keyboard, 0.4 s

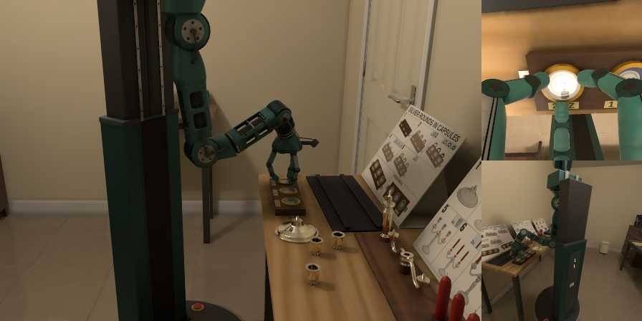R 153 559 1493, 0 100 0, -53 0 -85, 40, tips 0 -25 152, 26 15 152, -26 15 152. Base. Camera 602, 0 32 95, 100 0 0

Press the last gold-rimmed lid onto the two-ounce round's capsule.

> z3 thumb 0 -17 3 index 15 9 5 middle -15 9 5
